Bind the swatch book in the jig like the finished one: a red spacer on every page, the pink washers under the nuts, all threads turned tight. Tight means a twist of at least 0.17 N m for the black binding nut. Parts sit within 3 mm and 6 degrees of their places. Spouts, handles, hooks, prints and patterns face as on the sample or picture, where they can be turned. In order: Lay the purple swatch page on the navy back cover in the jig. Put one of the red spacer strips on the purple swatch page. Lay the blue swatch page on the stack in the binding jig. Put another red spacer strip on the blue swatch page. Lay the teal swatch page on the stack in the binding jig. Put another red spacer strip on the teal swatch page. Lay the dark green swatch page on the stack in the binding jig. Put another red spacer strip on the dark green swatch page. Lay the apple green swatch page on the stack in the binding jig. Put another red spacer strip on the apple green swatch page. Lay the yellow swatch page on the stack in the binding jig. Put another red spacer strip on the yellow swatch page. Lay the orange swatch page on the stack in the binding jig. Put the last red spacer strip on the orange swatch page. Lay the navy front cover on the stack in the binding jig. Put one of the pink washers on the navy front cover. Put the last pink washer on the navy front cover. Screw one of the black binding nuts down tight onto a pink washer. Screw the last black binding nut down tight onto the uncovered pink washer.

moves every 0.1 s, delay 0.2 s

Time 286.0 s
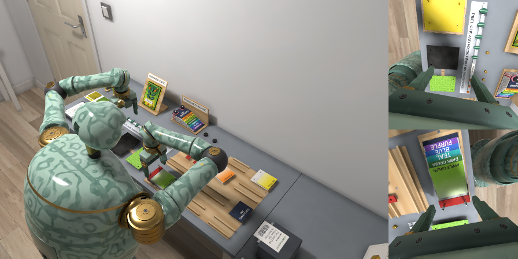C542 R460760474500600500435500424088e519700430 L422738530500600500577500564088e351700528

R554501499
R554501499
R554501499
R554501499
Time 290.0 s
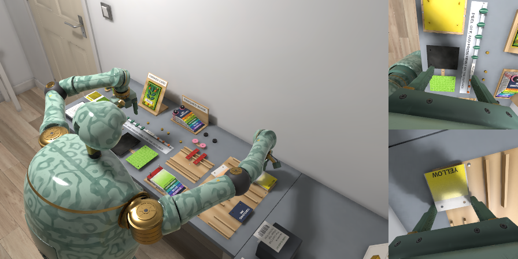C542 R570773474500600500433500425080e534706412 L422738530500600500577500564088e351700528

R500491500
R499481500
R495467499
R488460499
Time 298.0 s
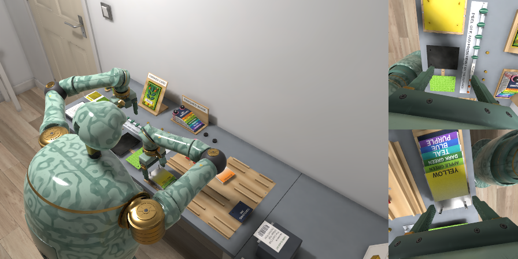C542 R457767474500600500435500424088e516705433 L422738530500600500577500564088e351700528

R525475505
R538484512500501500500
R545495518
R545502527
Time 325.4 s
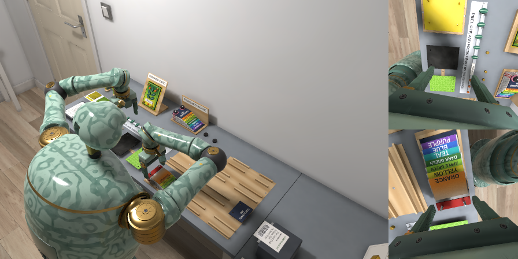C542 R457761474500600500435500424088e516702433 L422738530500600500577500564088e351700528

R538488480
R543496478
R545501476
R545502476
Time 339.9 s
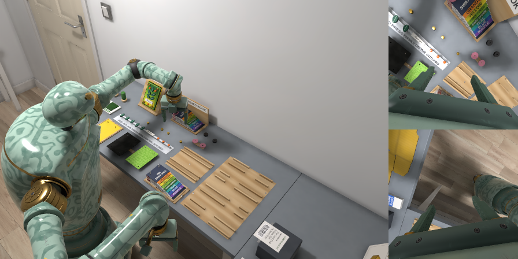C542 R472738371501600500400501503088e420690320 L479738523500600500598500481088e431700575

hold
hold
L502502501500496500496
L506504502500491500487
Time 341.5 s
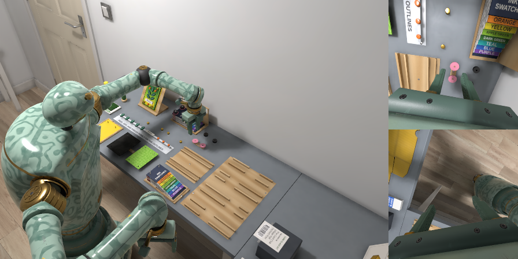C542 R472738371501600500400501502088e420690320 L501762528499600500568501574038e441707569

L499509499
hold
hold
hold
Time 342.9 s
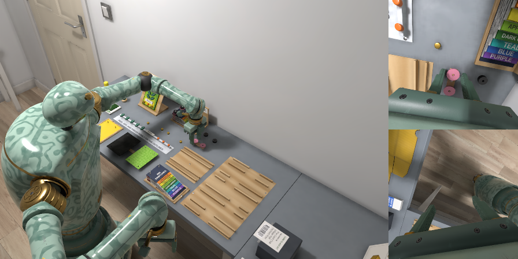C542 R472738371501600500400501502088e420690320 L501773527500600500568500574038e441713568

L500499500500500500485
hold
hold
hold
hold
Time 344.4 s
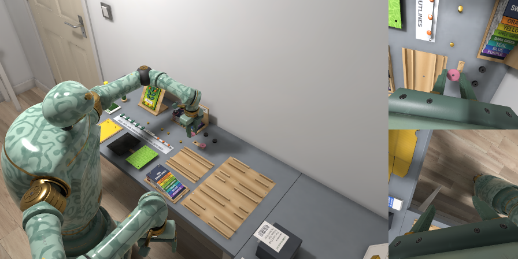C542 R472738370501600500400500502088e420690320 L494755517501600500568499574029e442704568

L473501458499499500500
L473501458
L473501458
L473500458
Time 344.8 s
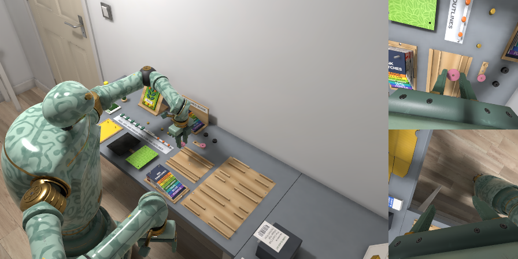C542 R472738371501600500400500502088e420690320 L482756497501600500567499574029e447702563

L473500459
L474501460
L476501463
L481500472
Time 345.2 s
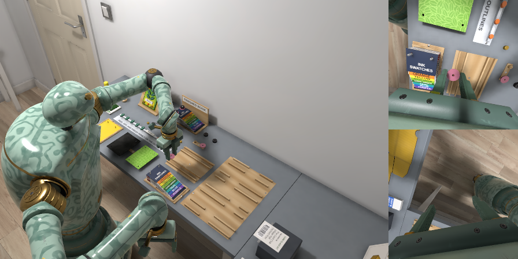C542 R472738371501600500400501502088e420690320 L472756482500600500567499574029e455700552

L488500482
L494500491
hold
L499499500
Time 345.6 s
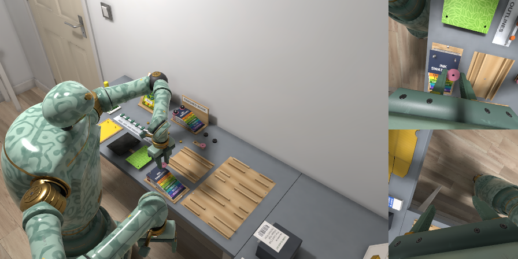C542 R472738371501600500400501502088e420690320 L466757473500600500567500574029e459698545

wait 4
L499500501
L498500502
L497501503
L496501504
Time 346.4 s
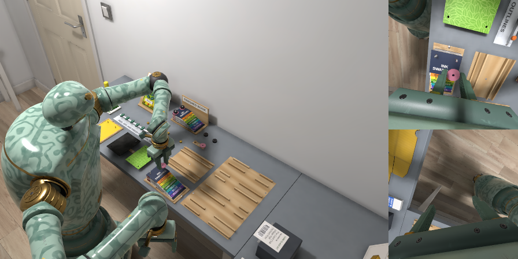C542 R472738370501600500400501502088e420690320 L466757473500600500567500574029e459698545

L496501504
L496501504
L495502504
L495502504
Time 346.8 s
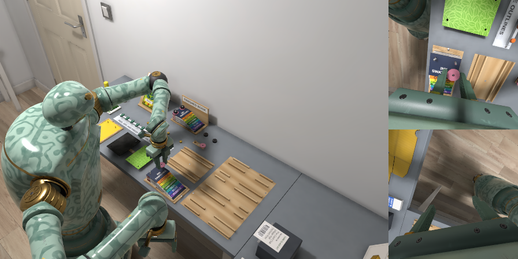C542 R472738370501600500400501502088e420690320 L464757474500600500567500574029e458699547

L496501504
L496501504
L496501504
L496501504
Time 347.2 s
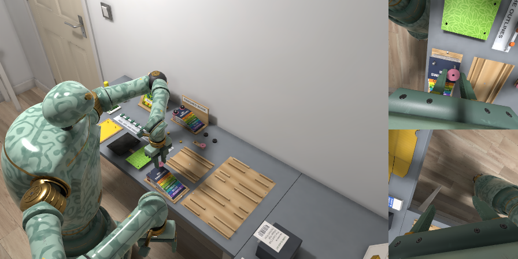C542 R472738370501600500400501502088e420690320 L463758476500600500567500574029e457699549

L496502503
L497503502
L498504501
L499505501
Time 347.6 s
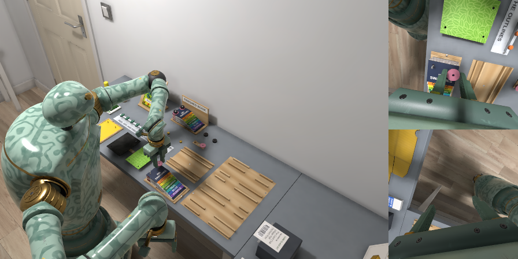C542 R472738370501600500400501502088e420690320 L461759478500600500567500574029e456700550

L500505500
L500505500
L499505500
L499505500
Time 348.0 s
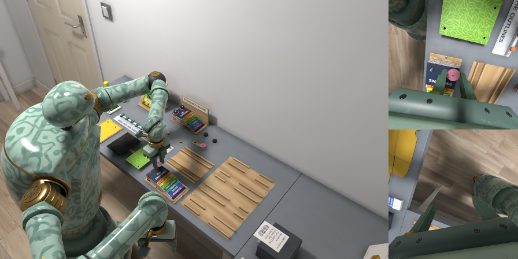C542 R472738371501600500400501502088e420690320 L461761478500600500567500574029e456702550

L500505500
L500504500
L499503500
hold
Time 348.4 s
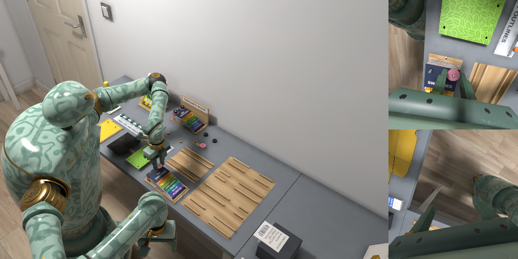C542 R472738370501600500400501502088e420690320 L461764478500600500567500574029e456703550

hold
hold
L500500500
L500500500500500500510
L500500500500500500509
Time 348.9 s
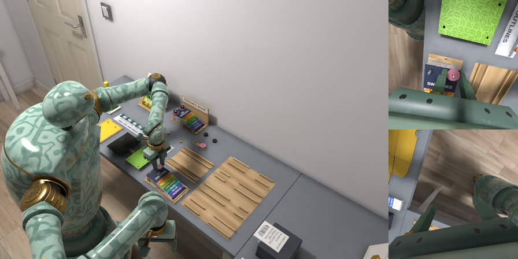C542 R472738370501600500400501502088e420690320 L461764478500600500567500574029e456703550

L499501500
hold
hold
hold
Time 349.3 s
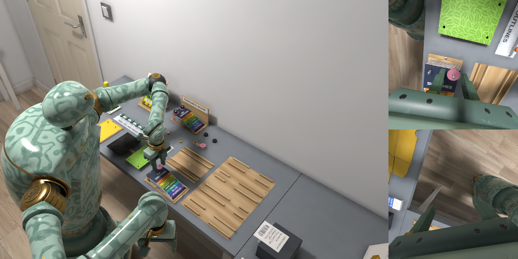C542 R472738370501600500400501502088e420690320 L461764478500600500567500574038e456703550

L500493500
L502485502
L512482511
L524486521
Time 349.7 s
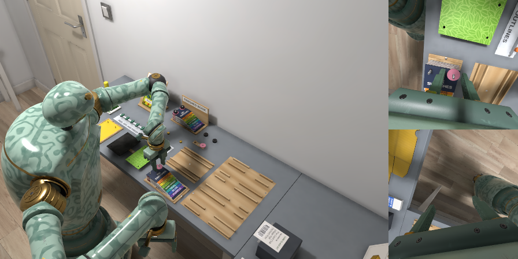C542 R472738370500600500400500502088e420690320 L461762478500600500567500574038e456701550

L533493529
L537499533
L539501534
L539502534501499499500
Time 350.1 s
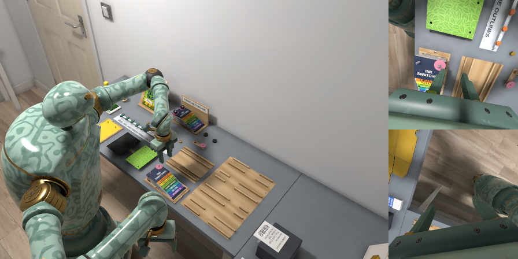C542 R472738371501600500400501502088e420690320 L472758487500600500567501574038e451701558

L539502534
L540502534
L540502534
L539503534500499500500
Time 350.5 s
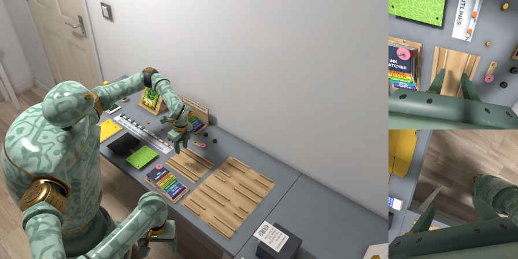C542 R472738370501600500400501502088e420690320 L489759502500600500566500575038e448703562

L537506532
L533509528
L521513518501500499500
L509515507
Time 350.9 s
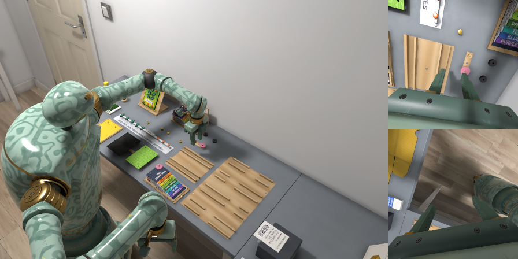C542 R472738371501600500400501502088e420690320 L507761518499600499566501575038e449706561

L502510501
hold
hold
hold
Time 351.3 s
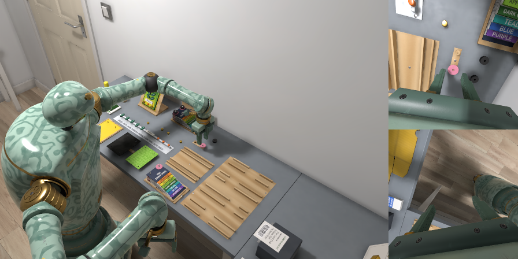C542 R472738371501600500400501502088e420690320 L510766520499600500566500575038e449709560

hold
L500504500
L500509500
L501513499
L501514499
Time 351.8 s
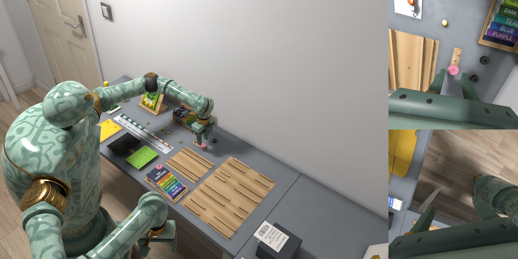C542 R472738370501600500400501502088e420690320 L510768520500600500566500575038e449710560

L500513500
L499509501
L499504500
hold
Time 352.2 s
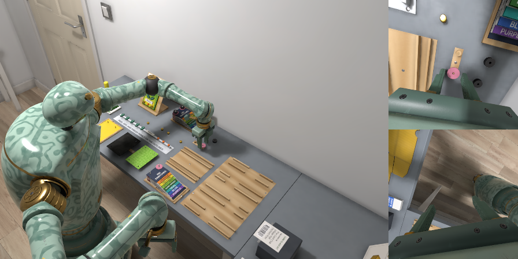C542 R472738371501600500400501502088e420690320 L510773520500600500566500575038e449712559

hold
L499499500500500499485
hold
L500500500500500500500
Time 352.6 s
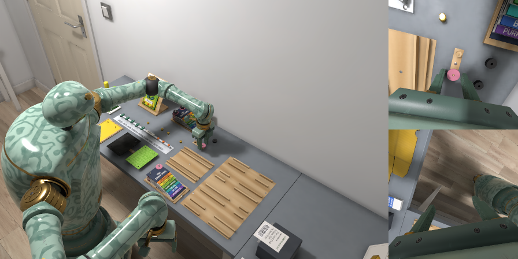C542 R472738370501600500400501502088e420690320 L510773519500600500566500575038e449712559

L500500500
hold
L499500500500500500493
L499500500500500500504
hold
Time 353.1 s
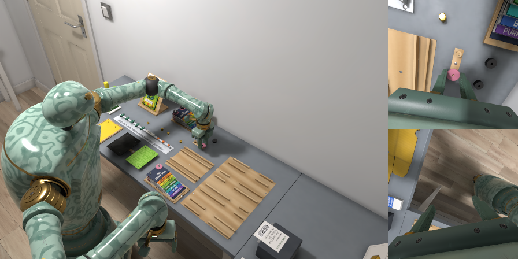C542 R472738370501600500400501502088e420690320 L510773519500600500566500575029e449713559

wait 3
L500491500
L499481500
L497466498
L492458493
L480468480
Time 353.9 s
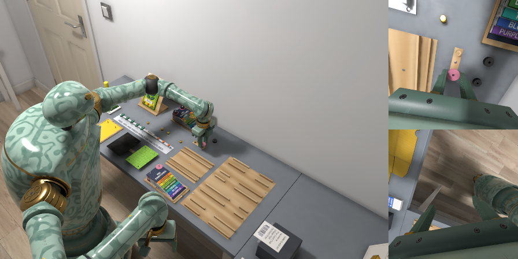C542 R472738371501600500400500502088e420690320 L510768519500600500566500575029e449709560

L468484468
L462495463
L460500462
L459501461
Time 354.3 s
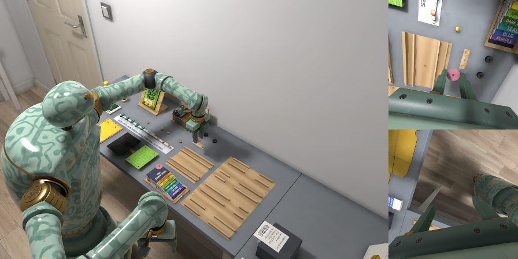C542 R472738370500600500400500502088e420690320 L500757509501600501566499575029e449703561

L460501461
L460501460
L460501460
L460501460
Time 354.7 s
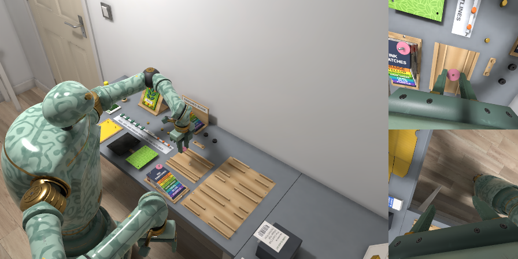C542 R472738371500600500400500502088e420690320 L483757493501600501566499575029e452701557

L460501460
L460501462e517498470
L463501464e516498469
L471501472
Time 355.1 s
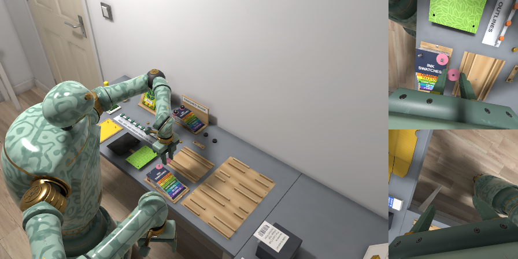C542 R472738370501600500400501502088e420690320 L464758474500600501566499575029e458698546

L481500481499500500500
L490500491
hold
hold
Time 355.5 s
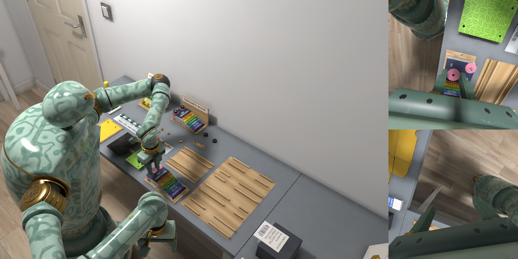C542 R472738370501600500400501502088e420690320 L456758466501600501566499575029e462697537

hold
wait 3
L499500501
L497500502
L496500503
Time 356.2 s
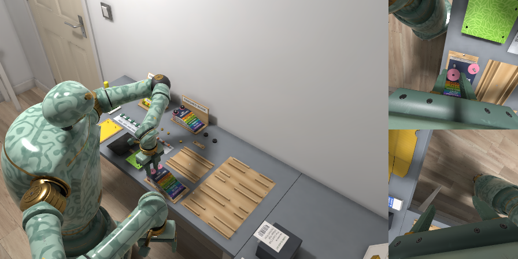C542 R472738370501600500400501502088e420690320 L456758466500600500566500575029e462697538

L496501503
L496501503
L495501503
L496502503
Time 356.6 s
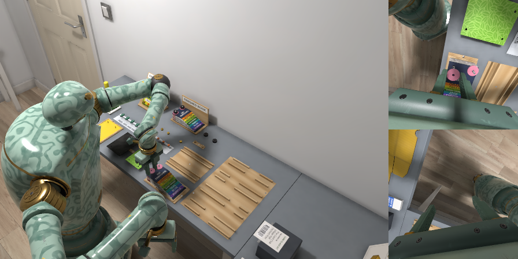C542 R472738370501600500400501502088e420690320 L454758467500600500566500575029e462697539

L497503502
L498504501
L499505501
L499505500
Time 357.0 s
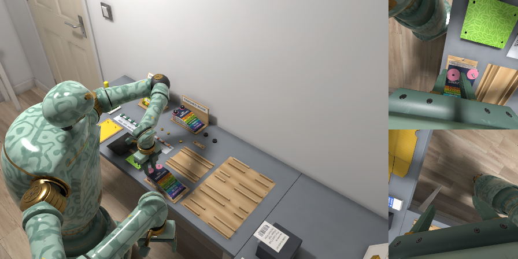C542 R472738370501600500400501502088e420690320 L453760468500600500566500575029e461698539

L500505500
L500505500
L500505500
L499504500
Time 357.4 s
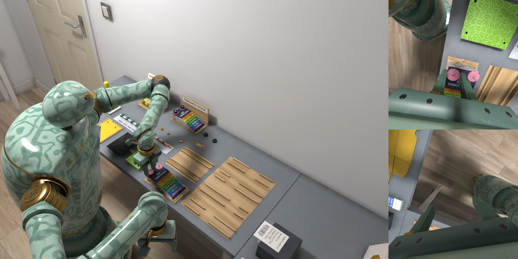C542 R472738370501600500400501502088e420690320 L453762468500600500566500575029e462700539

L499504500
L500503500
hold
L499500500
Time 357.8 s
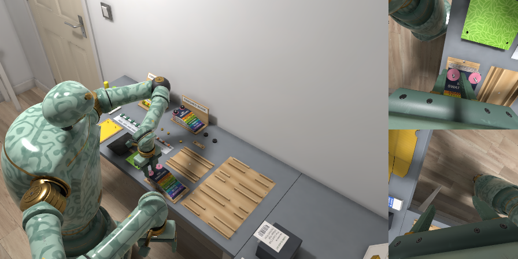C542 R472738370501600500400501502088e420690320 L453764468500600500566500575029e462701539

L499499500
hold
hold
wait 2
L500500500
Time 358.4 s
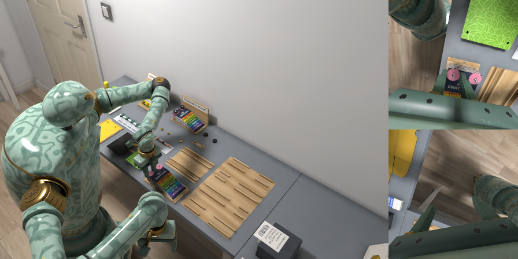C542 R472738370501600500400501502088e420690320 L453764468500600500566500575029e462701539

L500501500500500500510
L500501500500500500508
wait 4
L499492500
L501485502
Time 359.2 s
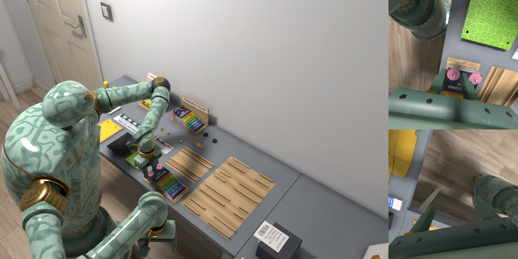C542 R472738370501600500400501502088e420690320 L453764468500600500566500575037e462701539

L512483511
L524485520
L532492528
L536499532
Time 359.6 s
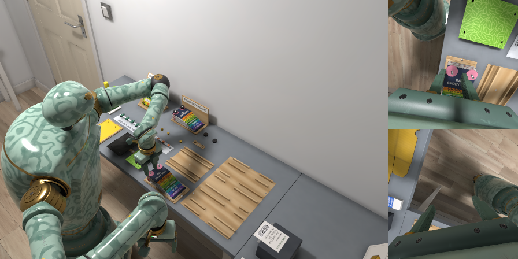C542 R472738370501600500400501502088e420690320 L456759471500600500566500575037e459697545

L538501533
L539501533
L539501533
L539501533
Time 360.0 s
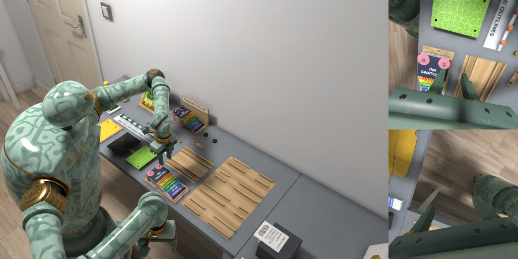C542 R472738370501600500400501502088e420690320 L474758486500600500566500575037e453700556

L538501533
L538501533
L539501533
L539501533
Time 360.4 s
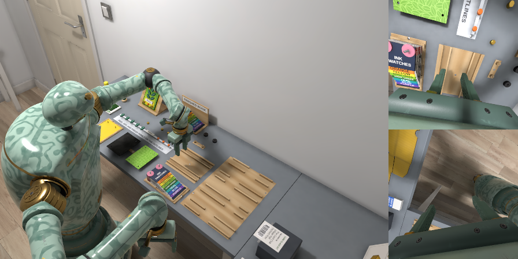C542 R472738370501600500400501502088e420690320 L489758499500600500566501575037e449703560

L539501533
L539501533
L539501532
L539502532
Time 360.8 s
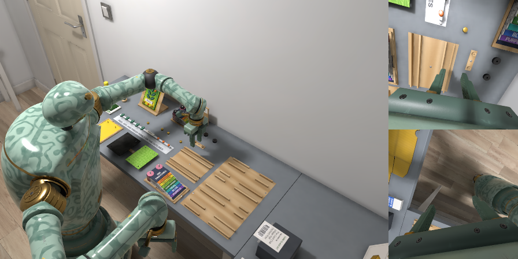C542 R472738371501600500400501502088e420690320 L506759513500600499566501575037e450705559

L536507530
L530513525501500499500
L519516515
L508515505
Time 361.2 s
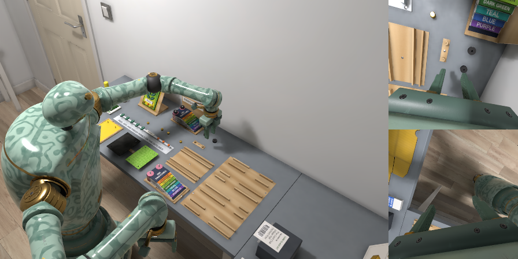C542 R472738371501600500400501502088e420690320 L523763528499600499566501575037e455708553

L502510500
hold
hold
hold
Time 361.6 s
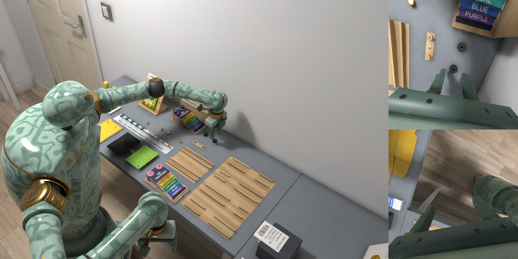C542 R472738371501600500400501502088e420690320 L525767530500600500566500575037e456710551

hold
L500505500
L500510500
L500515500
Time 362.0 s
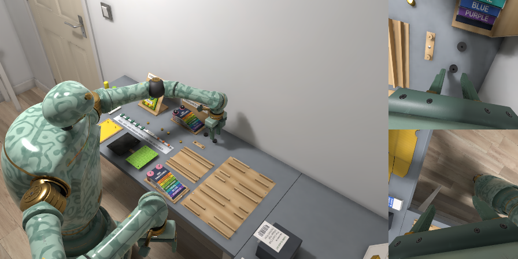C542 R472738370501600500400501502088e420690320 L525768530500600500566500575037e455710551

L500516500
L500514500
L500509500
L499504500
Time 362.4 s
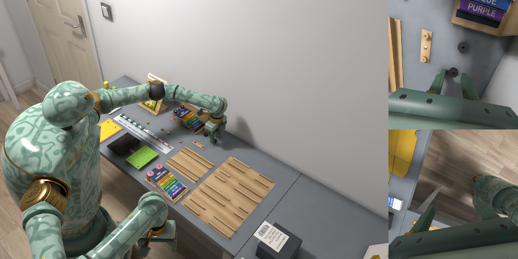C542 R472738371501600500400501502088e420690320 L525775530500600500566500575037e456714550

hold
hold
L500499500500500500478
hold
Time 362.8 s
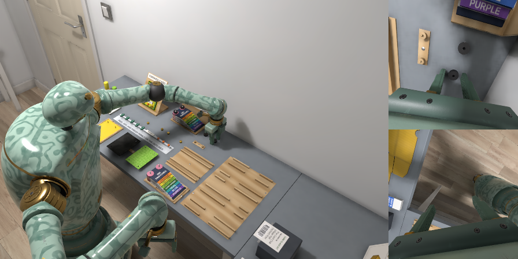C542 R472738371501600500400501502088e420690320 L525776530500600500566500576037e456714550

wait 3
L499500500500500500492
hold
hold
L500492500
L500481500
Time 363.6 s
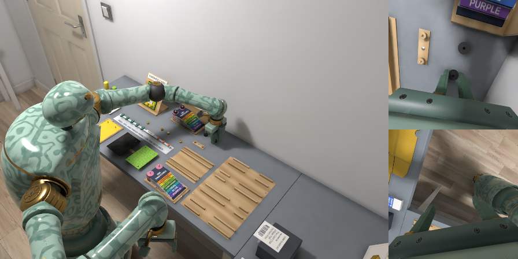C542 R472738370501600500400501502088e420690320 L525776530500600500566500576022e456714550

L499466499
L496457497
L485462488
L473474478
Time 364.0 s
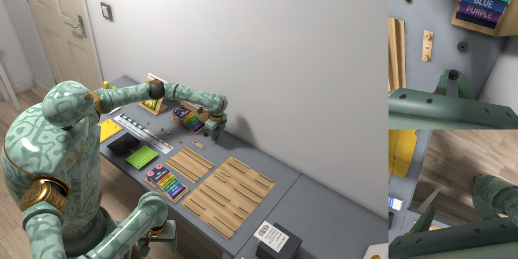C542 R472738371501600500400500502088e420690320 L525766529501600500566500575022e455708552

L464487470
L460496466
L459501464
L458502464
